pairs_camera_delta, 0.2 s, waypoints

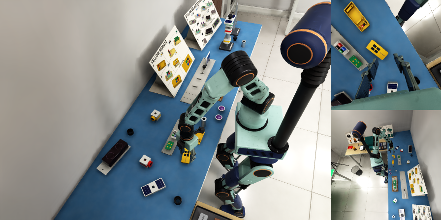R 112 231 1287, 8 63 77, 68 53 -50, 56. Base. Camera 2036, -8 -63 -77

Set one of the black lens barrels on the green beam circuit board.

position x=-13 y=+48 z=-35 rotation rx=-0.9 ry=-4.4 rz=-4.8 | base forward=+0 left=+0 turn_left=+0.0
